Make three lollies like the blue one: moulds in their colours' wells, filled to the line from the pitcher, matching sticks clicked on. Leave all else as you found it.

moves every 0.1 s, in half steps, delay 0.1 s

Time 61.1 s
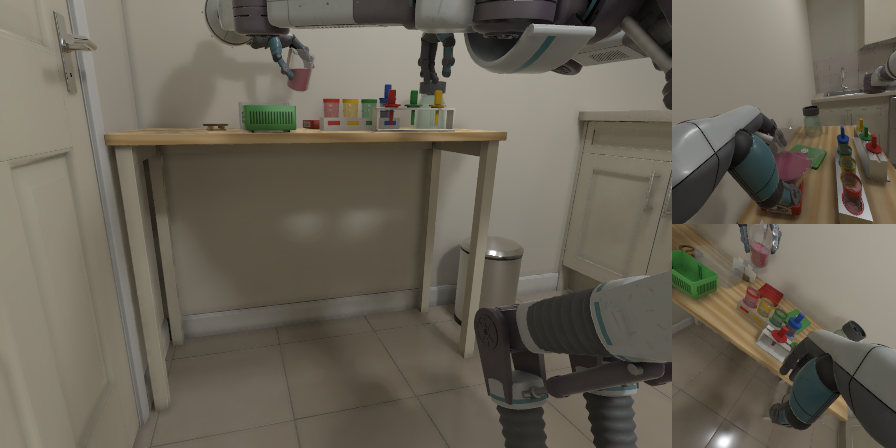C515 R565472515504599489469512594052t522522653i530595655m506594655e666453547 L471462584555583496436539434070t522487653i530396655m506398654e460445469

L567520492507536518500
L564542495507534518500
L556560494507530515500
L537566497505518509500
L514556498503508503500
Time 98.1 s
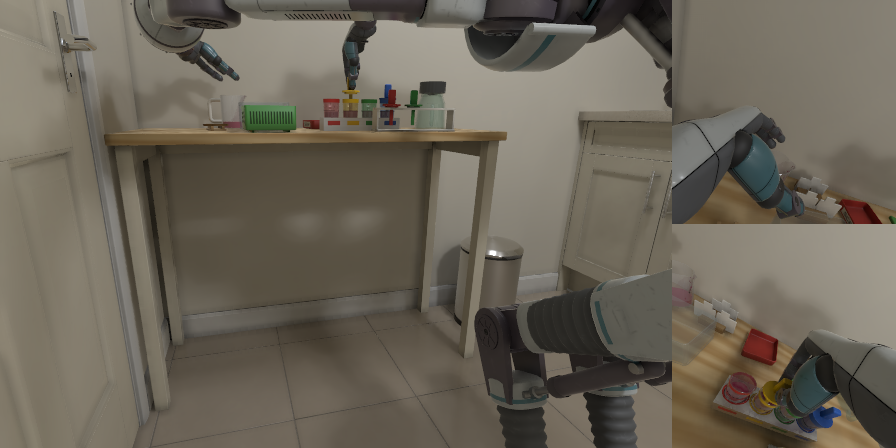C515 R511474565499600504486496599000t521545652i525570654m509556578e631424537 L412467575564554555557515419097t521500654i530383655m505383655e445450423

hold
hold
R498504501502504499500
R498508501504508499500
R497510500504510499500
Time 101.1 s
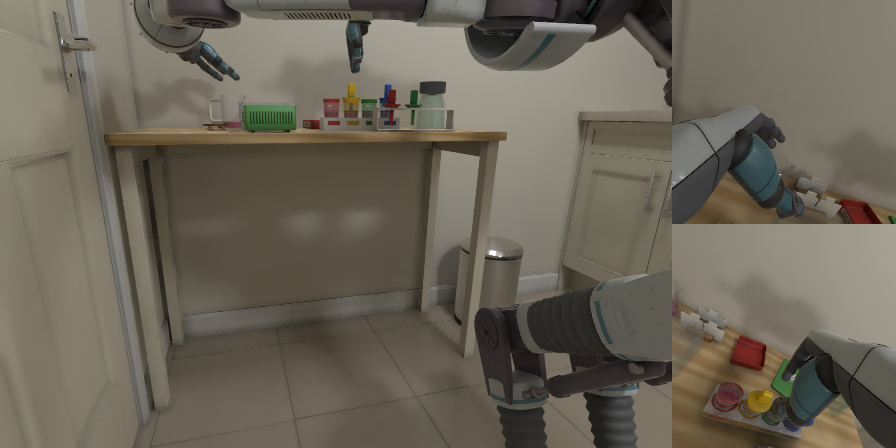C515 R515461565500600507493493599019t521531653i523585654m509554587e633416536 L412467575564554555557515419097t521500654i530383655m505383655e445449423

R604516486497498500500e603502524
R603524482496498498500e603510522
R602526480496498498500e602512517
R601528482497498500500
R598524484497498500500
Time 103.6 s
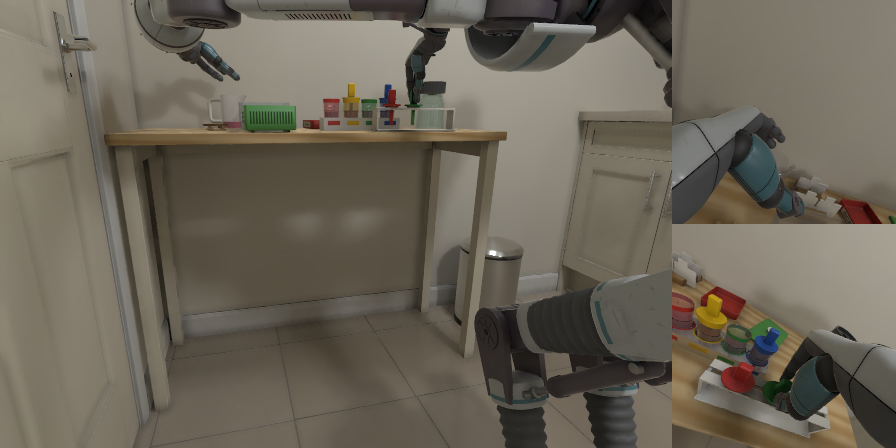C515 R559484557499600505489495599005t521540653i524575655m509554592e677428544 L412467575564554555557515419097t521500654i530383655m505383655e445450423

Rt500503500i501496500
Rt500503500i501496500
Rt500505499i501495498
Rt502517494i503483493m500500497
R499488498t503528488i505473487m500499496
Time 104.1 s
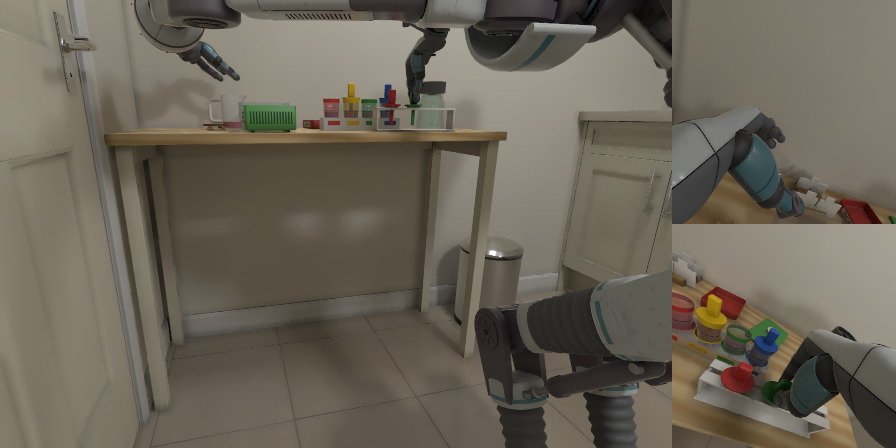C515 R559484557499600505489495599000t521542653i525571655m509554592e677428544 L412467575564554555557515419097t521500654i530383655m505383655e445450423

R500462500t504531487i505470486m500500496
R498432501m500500496e503464492
R497408503m500500496e497450487
R475410508m500500496e477452488
R440432523500498500500m500500496e445464492
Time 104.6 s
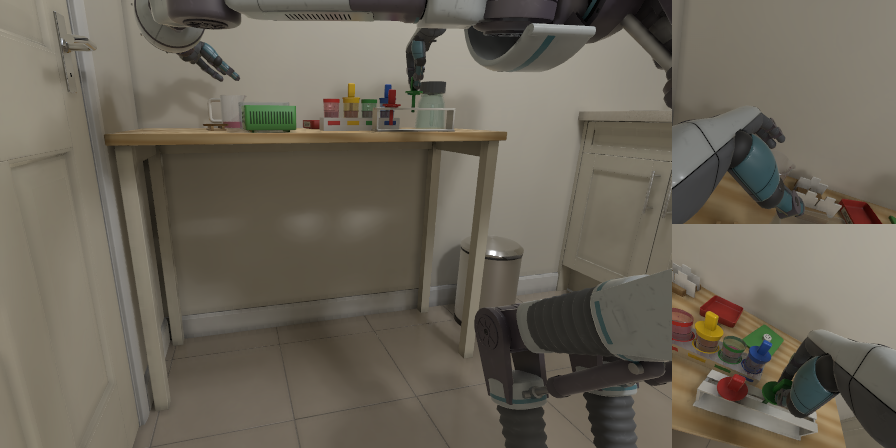C515 R559472557499600505489495599000t521545652i526570654m509554586e677421542 L412467575564554555557515419097t521500654i530383655m505383655e445450423

R413458533
R400476537499498498500m500500496
R398482538500498500500
R398486538501498502500e404496488
R418512531t506529488m500502499e426506490
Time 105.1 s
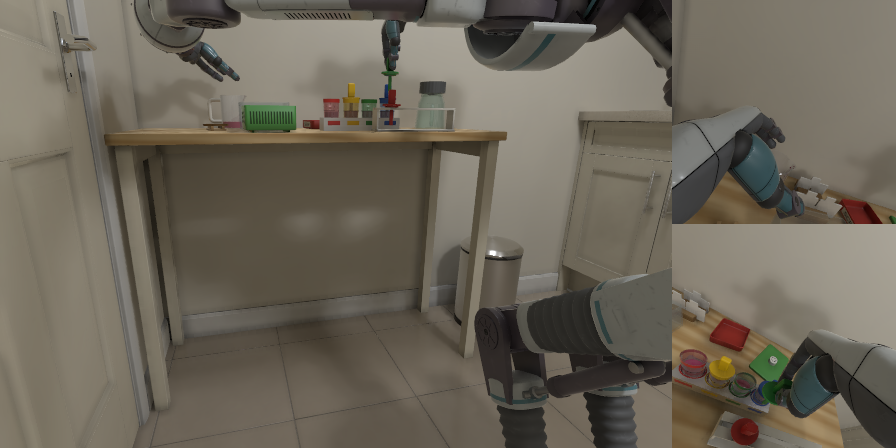C515 R539460565500600503487497599000t521545652i526570654m509554580e657417541 L412467575564554555557515419097t521500654i530383655m505383655e445449423

R450556519e456530501
R479582510e487540509
R495576504
R498544501
R502522499
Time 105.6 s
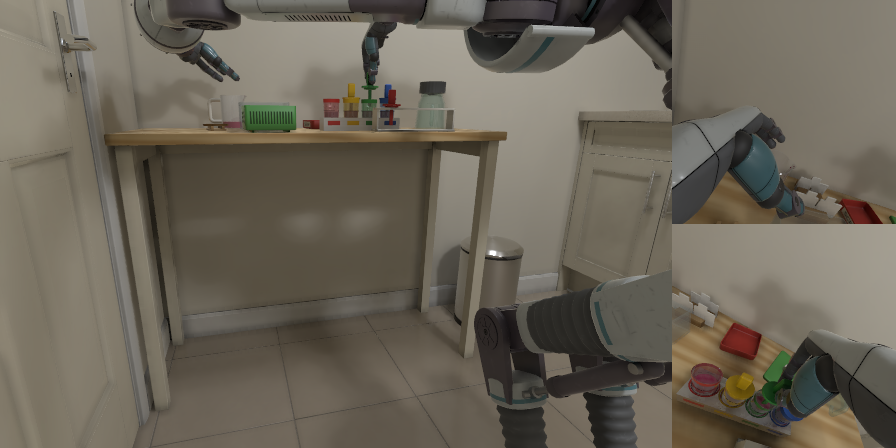C515 R527471570499600504487496599000t521545652i526570654m509556579e646422541 L412467575564554555557515419097t521500654i530383655m505383655e445450423

hold
hold
R500500500
hold
Rt507530488
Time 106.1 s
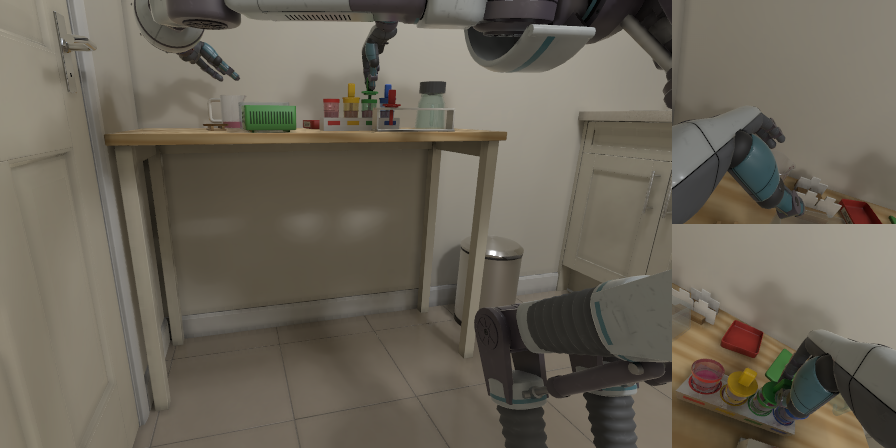C515 R527474570499600504487496599000t521545652i526570654m509556579e647424541 L412467575564554555557515419097t521500654i530383655m505383655e445450423

hold
hold
R499504498502504499500
R497506497504508499500
R497508497506508498500
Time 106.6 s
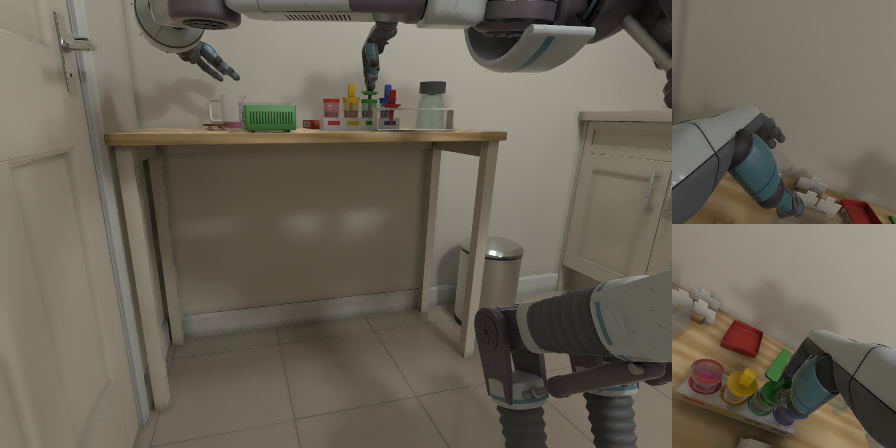C515 R527474570499600505488495599000t521545652i526570654m509556579e646424541 L412467575564554555557515419097t521500654i530383655m505383655e445450423

R497508497506508498500
R497512497
R499518498
R500524500
R501524502
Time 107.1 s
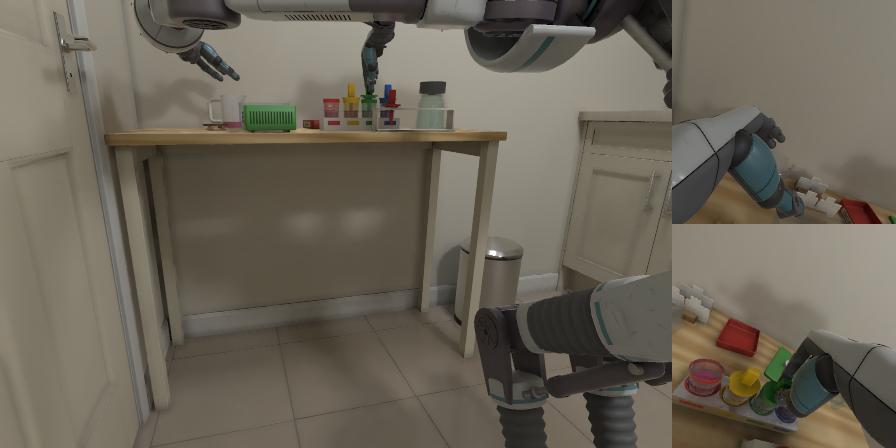C515 R526477569501600508493492599000t521545652i526570654m509556579e643424541 L412467575564554555557515419097t521500654i530383655m505383655e445450423

R500522500
R500528500
R498528501
Rt504529488
hold
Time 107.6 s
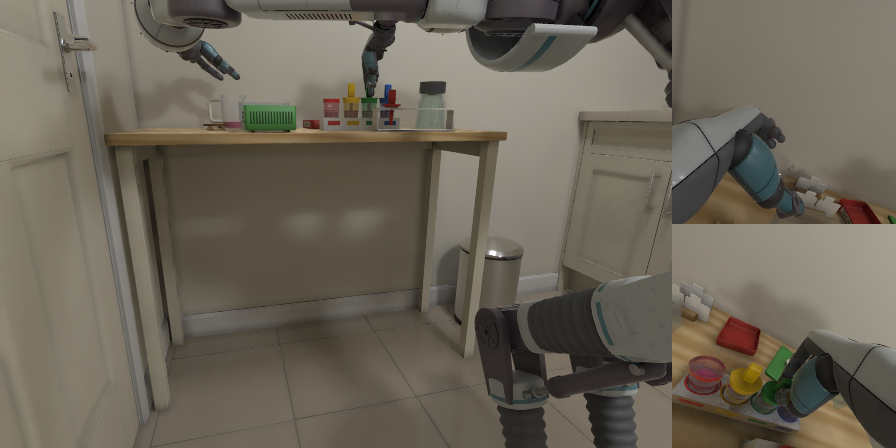C515 R526479569500600509493491599000t521545652i526570654m509556579e643426541 L413466575564554555557515419097t521500654i530383655m505383655e445450423

hold
hold
R498514501t502515495i502484494e499496498
R498504501t501500500i500499500
R498502501t500499500i500501500
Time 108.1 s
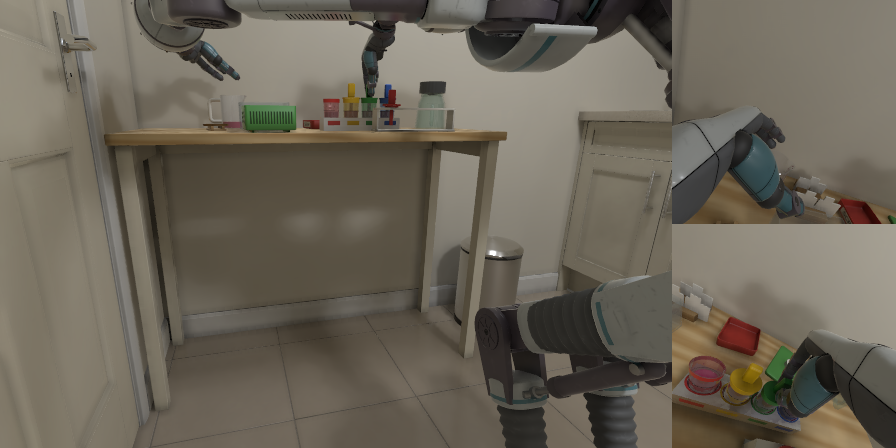C515 R526479569500600508493492599000t521545652i526570654m509556579e643426541 L413466575564554555557515419097t521500654i530383655m505383655e445450423

R500500500
R500498500t500500499
R500490500t500499500i500500499
R500474500t501496500i500505500m500500501
R500454500t501491501i498510500m500499506
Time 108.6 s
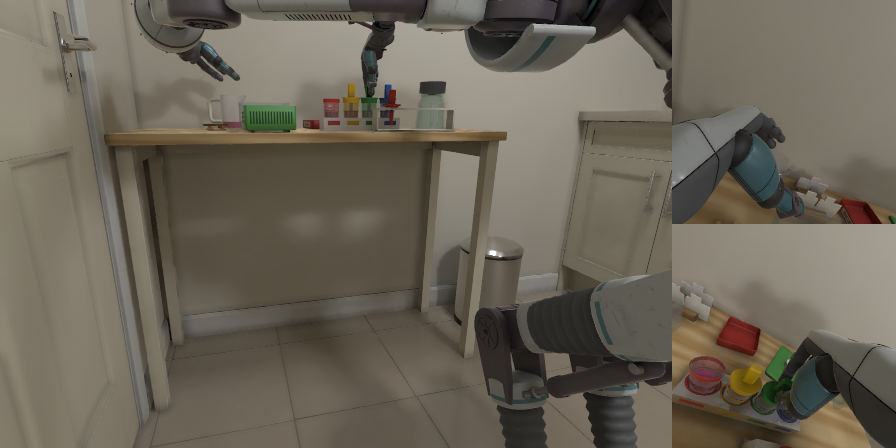C515 R526478570501600508493492599002t520542652i526573655m509556579e643425541 L412467575564554555557515419097t521500654i530383655m505383655e445450423

R503434497t501489501i497512500m500500507e502462490
R509426489m500500507
R529452467498498501500i499503500m500500507
R551492445496496501500t500499500m500498505
R560516438496494501500m500499504e563502512
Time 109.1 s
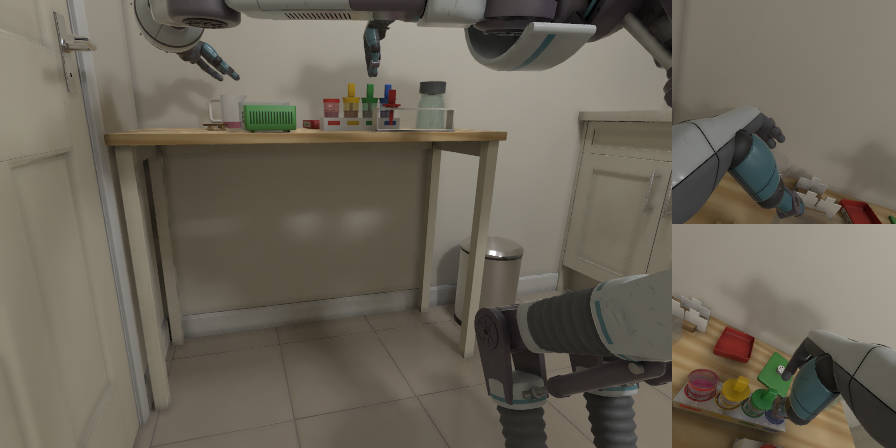C515 R529464566500600508492492599019t521531653i523585654m509555588e646417539 L412467575564554555557515419097t521500654i530383655m505383655e445449423

R557524440496494501500e559504510
R545520451496496501500e542502506
R531516465e528506505
R516508481
hold
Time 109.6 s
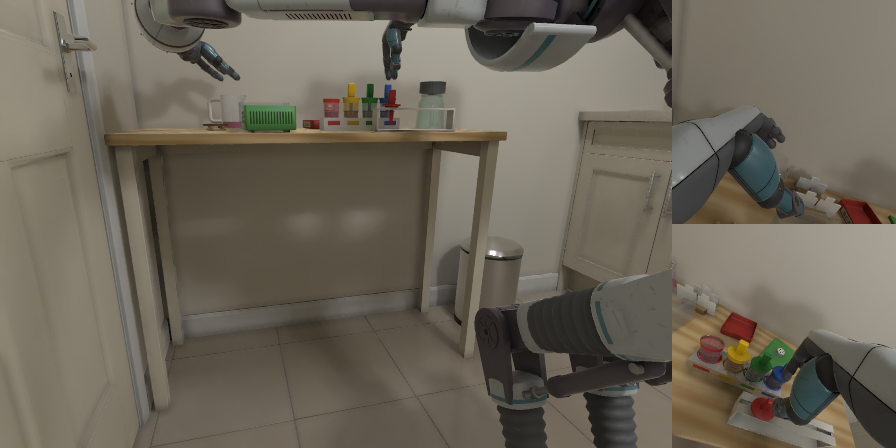C515 R541468553498600505488494599019t521531653i523585655m509554592e659418541 L412467575564554555557515419097t521500654i530383655m505383655e445450423

Rm500500501
hold
hold
R500518500
R500536500499498498500t500501500
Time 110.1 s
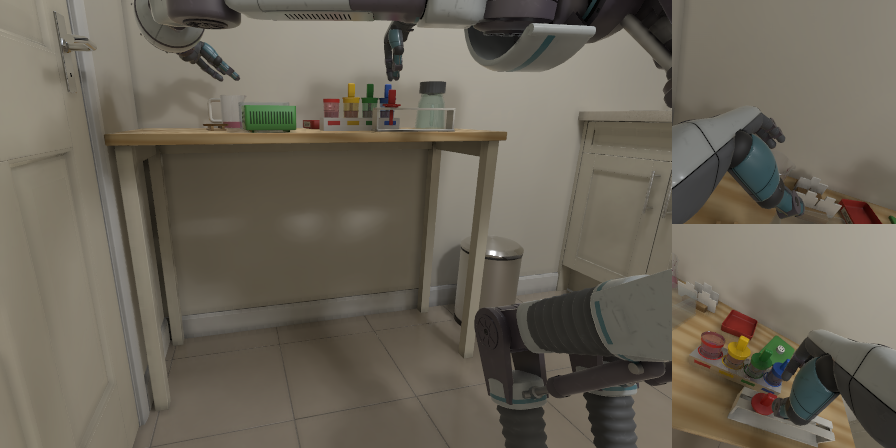C515 R541469552499600505489495599019t521531653i523585655m509554593e659419542 L412467575564554555557515419097t521500654i530383655m505383655e445450423

R499556498t500505500i500496500
R500562497e499532508
R500556497t500504500i500496500e501526507
R500538500t500503500i500496500e504516505
R500520500t500503500i501496500
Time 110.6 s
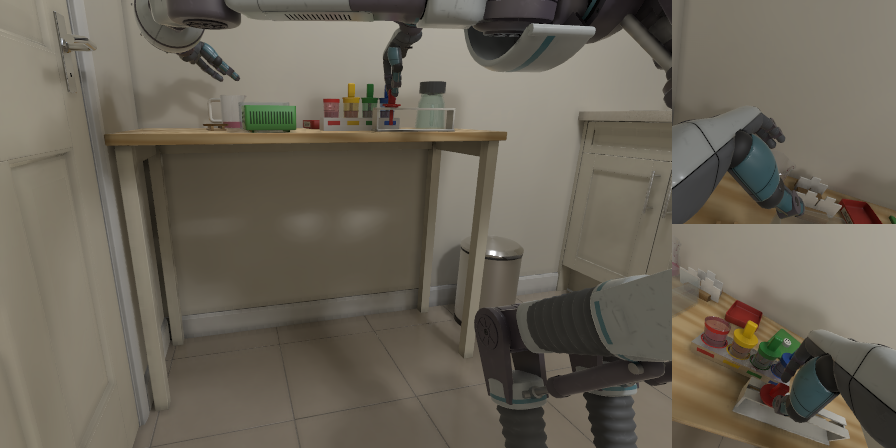C515 R541481552499600504488496599012t521536653i523581655m509554593e659425543 L412467575564554555557515419097t521500654i530383655m505383655e445450423

R500508500500498500500t500504500i501496500
Rt500504500i501496500
Rt500504500i500496500
Rt500504500i500496500
Rt500504500i500496500
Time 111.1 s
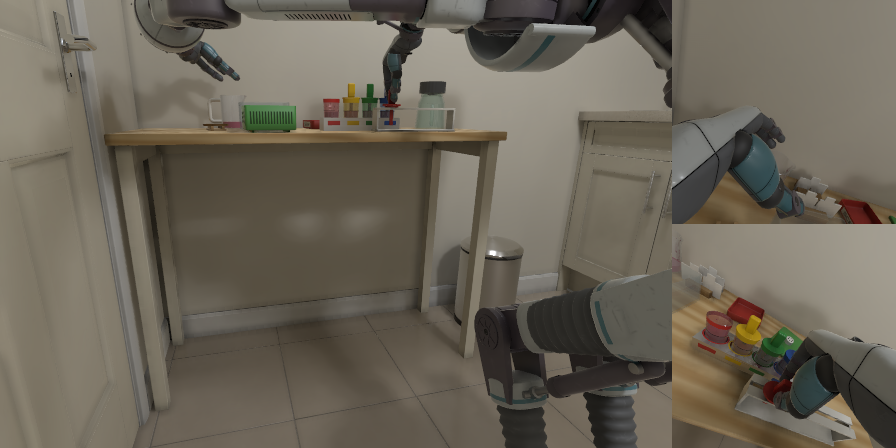C515 R541484552499600504487496599003t522541653i524575655m509554593e659426544 L412467575564554555557515419097t521500654i530383655m505383655e445450423

Rt499504500i500496500
Rt500504499i501496499
Rt502516494i503484494m500500497
R500500500t503527489i505473488m500499496
R500480500t504531486i506470485m500499496
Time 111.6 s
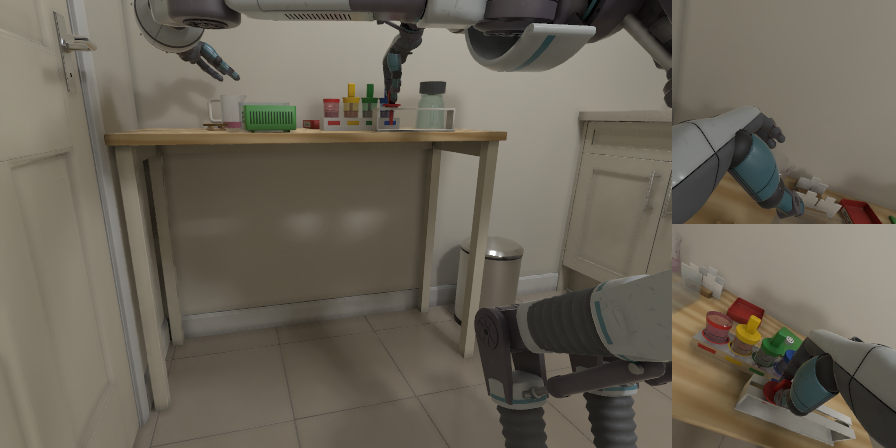C515 R541484552499600504487496599000t522544653i524571655m509554592e659426544 L412467575564554555557515419097t521500654i530383655m505383655e445450423

R500452500t504531487i505469486m500500496
R500420500m500500496e501456489
R497402500m500500496e501448486
R480394504m500500496e484444482
R460404508e465452480
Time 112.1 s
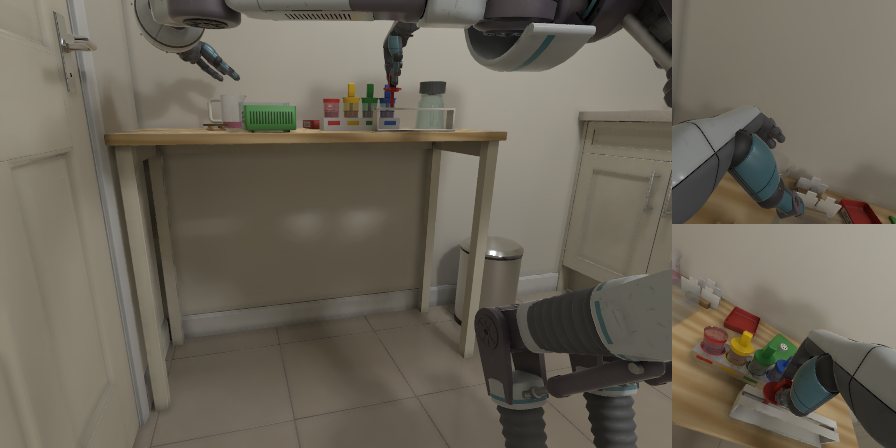C515 R541469552499600504487496599000t521545653i525571655m509554585e659419542 L412467575564554555557515419097t521500654i530383655m505383655e445450423

R434420515m500500496
R415438518
R402456521500500500500e407480472
R398470523t506531487m500501498e406474465
R395490522e403482462
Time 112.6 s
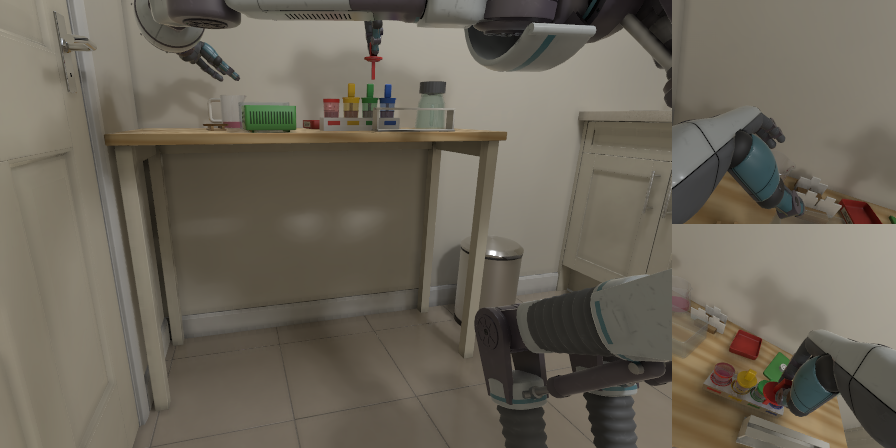C515 R524450556500600503487497599000t521545653i525571655m509554580e642410536 L412467575564554555557515419097t521500654i530383655m505383655e445450423

R395508522e402506466
R402536521e410526472
R416562520501498502500e425540480
R447586512e454546495
R477600507e485550510
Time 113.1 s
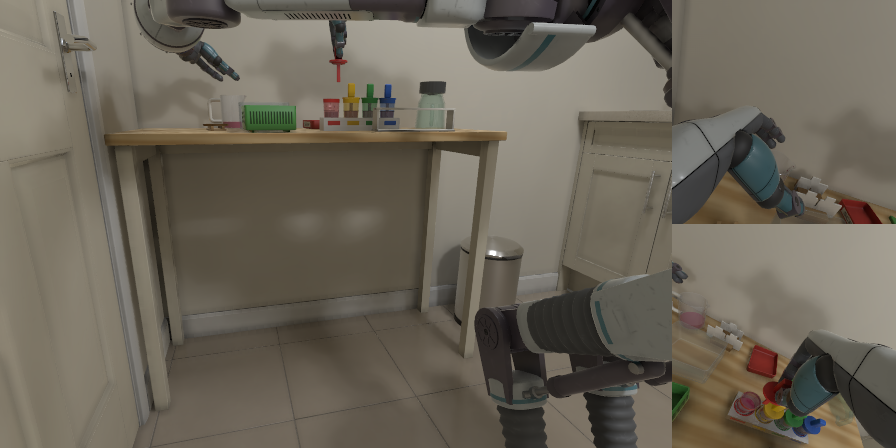C515 R499454561500600503486498599000t521545653i525571655m509555579e618412528 L412467575564554555557515419097t521500654i530383655m505383655e445450423

R497590503
R503570500
R502538499
hold
hold
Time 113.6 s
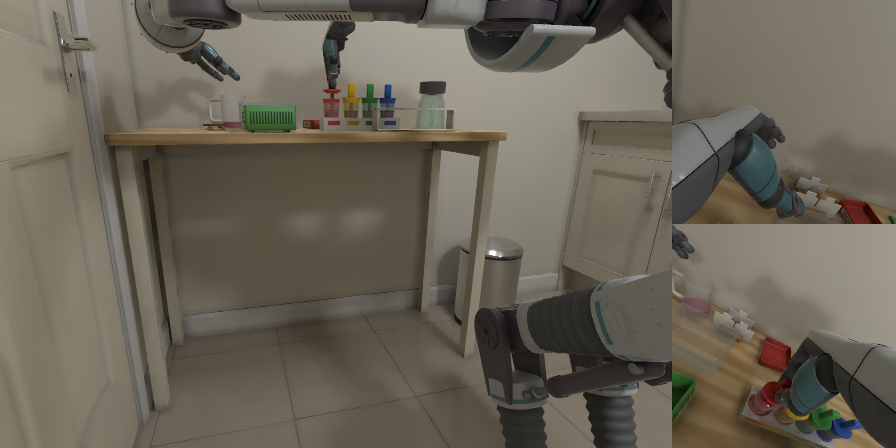C515 R496473562500600503486497599000t521545653i525571655m509555579e616422530 L413467575564554555557515419097t521500654i530383655m505383655e445450423

R500500500
hold
hold
hold
hold
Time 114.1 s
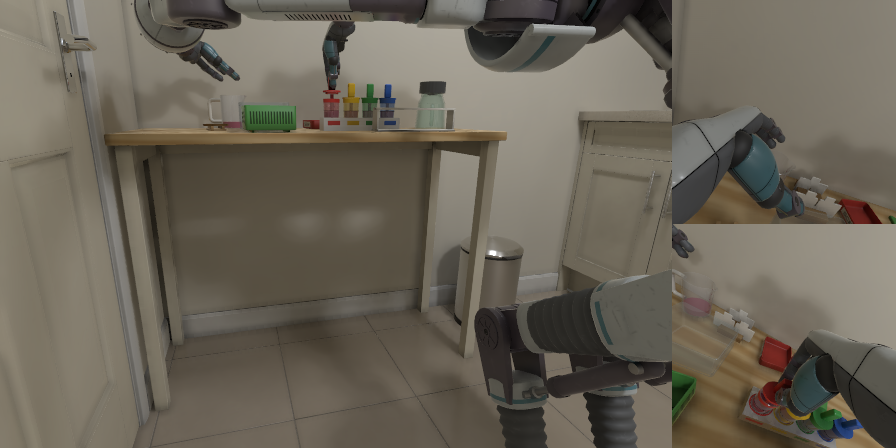C515 R496474562499600503486497599000t521545653i525571655m509555579e616422530 L412467575564554555557515419097t521500654i530383655m505383655e445450423

R499504498501504502500
R499508498505508503500
R499510498507508502500t507531487m500501500
R500510500504506502500
R500514500
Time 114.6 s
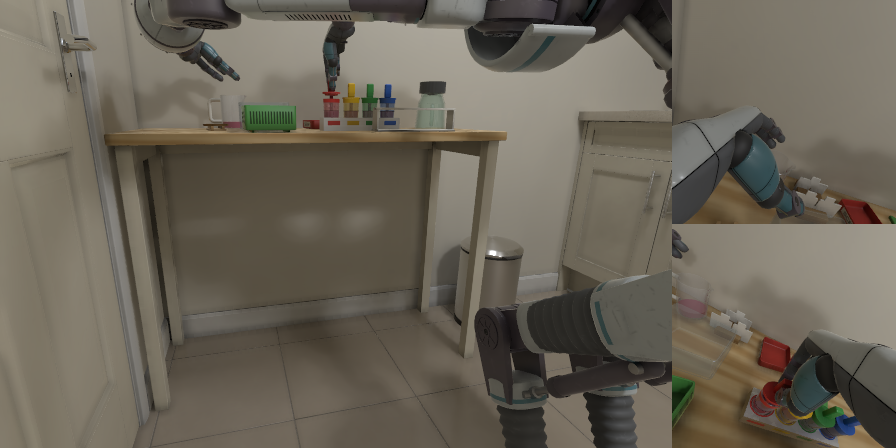C515 R496475562498600506490494599000t521545653i525571655m509555579e615423530 L412467575564554555557515419097t521500654i530383655m505383655e445450423

R501518502500502500500
R500522500
R500522500
R499524498
R500530500
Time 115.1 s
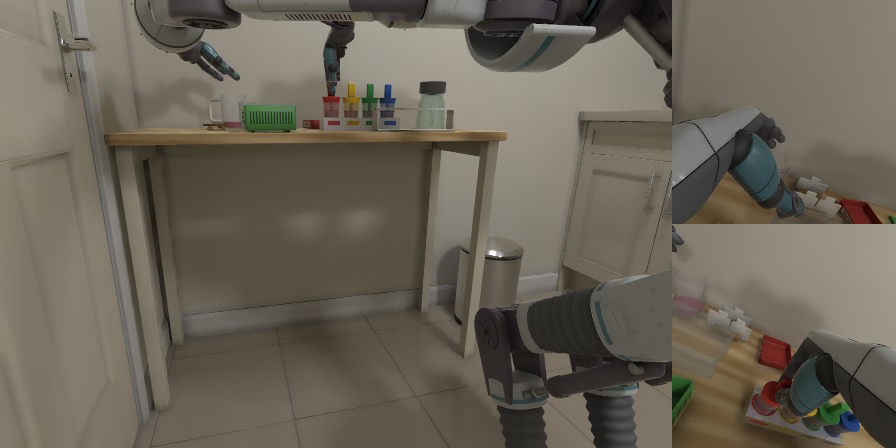C515 R496478562498600507492493599000t521546653i525571655m509556579e615425531 L413467575564554555557515419097t521500654i530383655m505383655e445450423

R498528501t504531487
hold
hold
hold
hold
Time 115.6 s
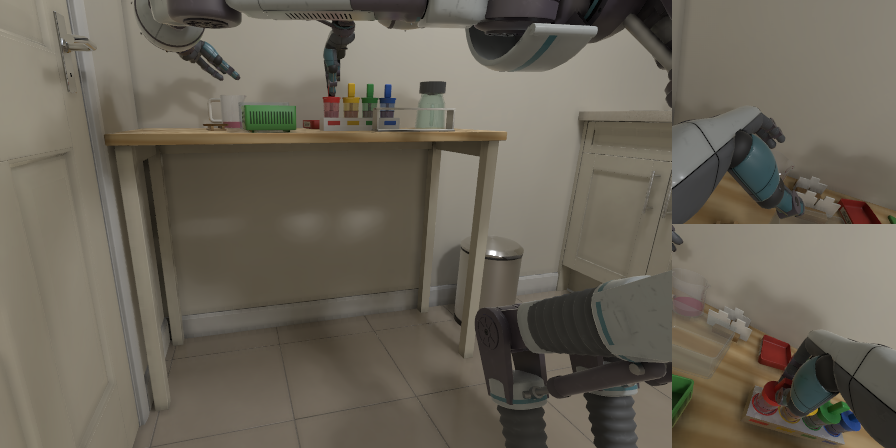C515 R496479562497600507492492599000t521546652i525571655m509556579e615425531 L413466575564554555557515419097t521500654i530383655m505383655e445450423

R498514501t502516495i502484494
R498504501t499500500i500499500
R498502501t500499500i500501500
R498500501
R500496500
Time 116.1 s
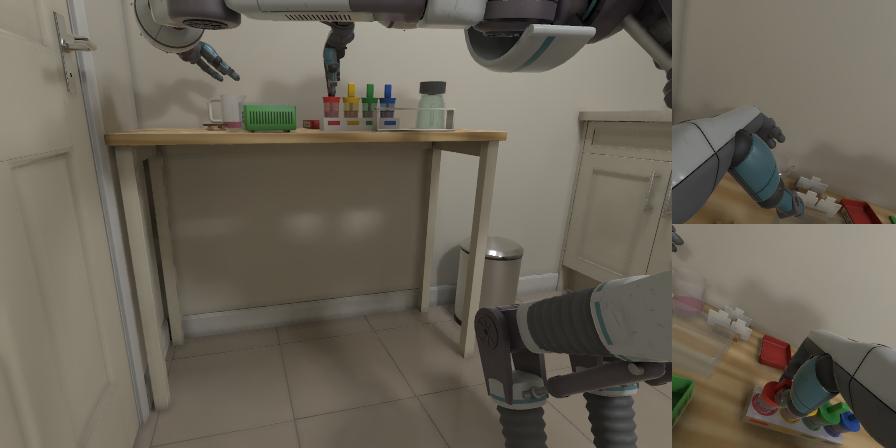C515 R496479562498600507492493599000t520544653i524573655m509556579e615425531 L412467575564554555557515419097t521500654i530383655m505383655e445450423

R500490500t501500500i500501500
R500474500t501496500i500504500m500500501
R500454500t501490500i499509499m500501504
R505432496t500488500i498511499m500499508
R509418489m500499505
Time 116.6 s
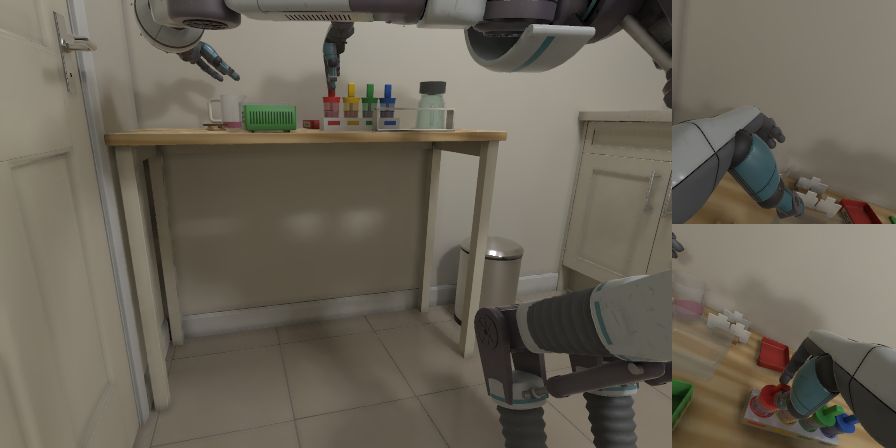C515 R496473562498600507492493599007t521539653i524578655m509556580e615423530 L412467575564554555557515419097t521500654i530383655m505383655e445450423

R523424475i499504500m500499507e520456496
R534440460i500501501m500499506e530458501
R537464457m500499505e531470505
R529480467m499500503
R514494483
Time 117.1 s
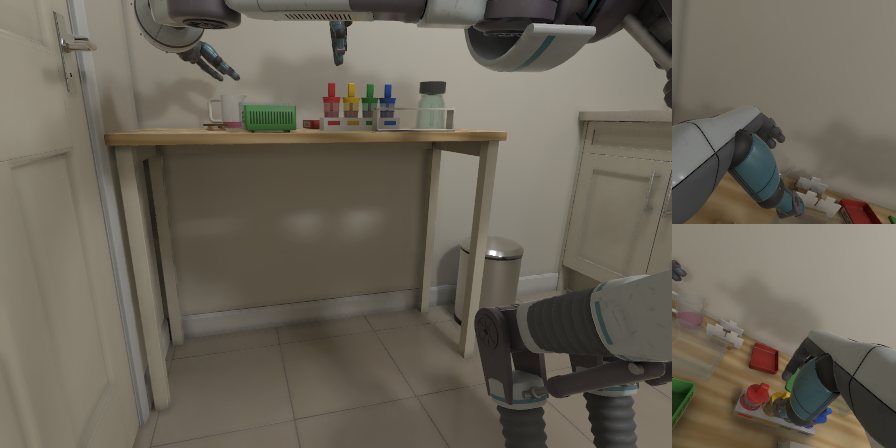C515 R502457555498600507492493599019t521531653i523586655m509554591e620414530 L412467575564554555557515419097t521500654i530383655m505383655e445450423

R503500495
hold
hold
hold
hold
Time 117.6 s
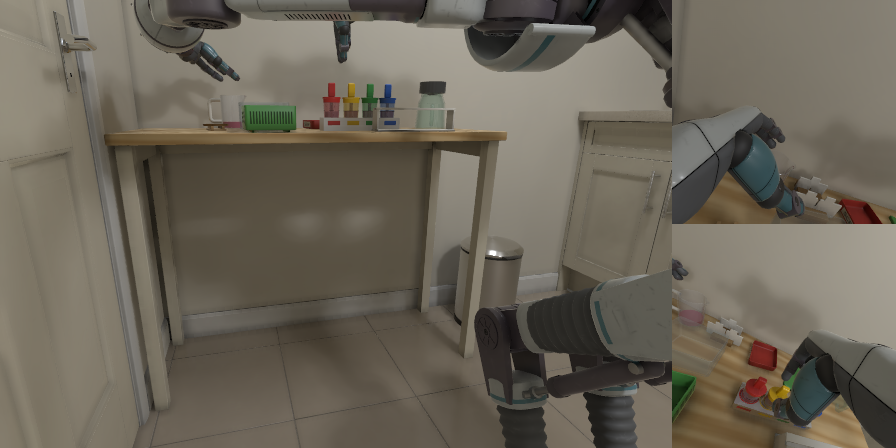C515 R503456553498600507492493599019t521530653i523586655m508554592e622413530 L412467575564554555557515419097t521500654i530383655m505383655e445450423

hold
hold
hold
hold
hold
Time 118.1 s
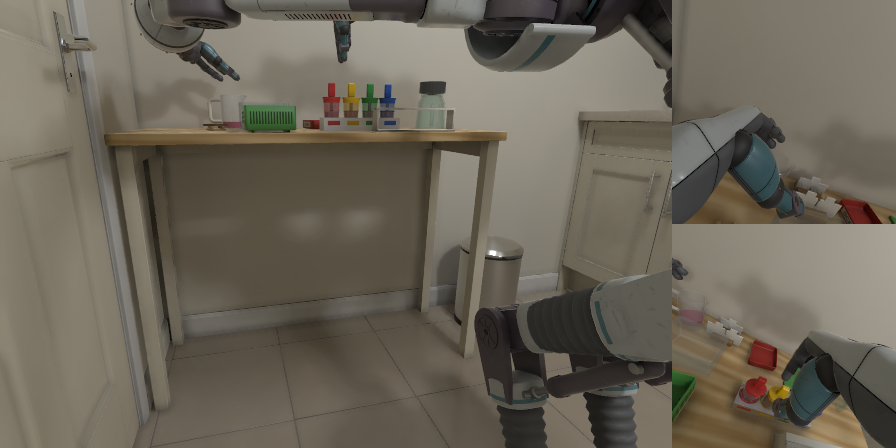C515 R503456553498600507492493599019t521530653i523586655m508554592e622413530 L412467575564554555557515419097t521500654i530383655m505383655e445450423

hold
hold
hold
hold
hold
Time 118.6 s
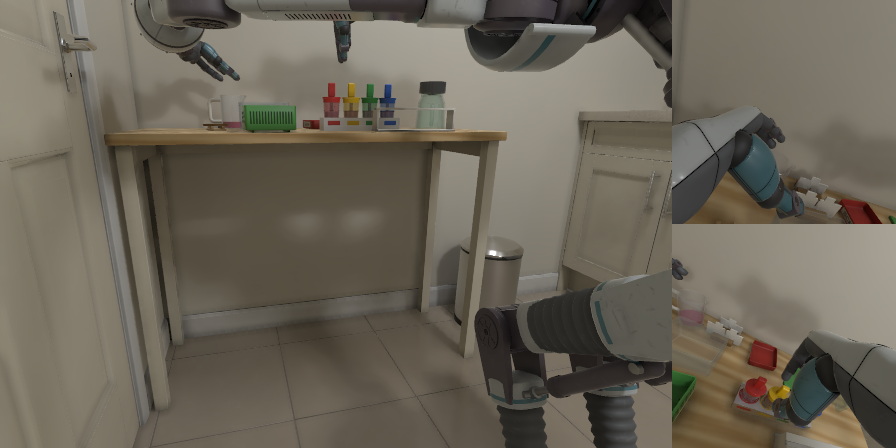C515 R503456553498600507492493599019t521530653i523586655m508554592e622413530 L412467575564554555557515419097t521500654i530383655m505383655e445450423

hold
hold
hold
hold
hold
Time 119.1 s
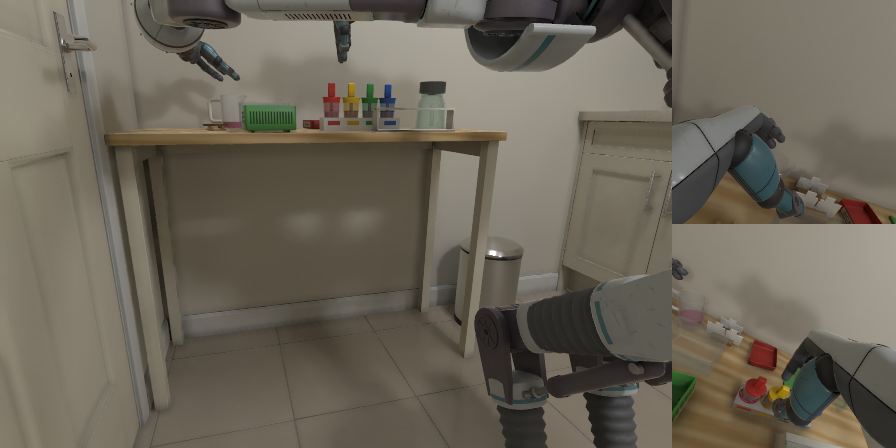C515 R503456553498600507492493599019t521530653i523586655m508554592e622413530 L412467575564554555557515419097t521500654i530383655m505383655e445450423

done
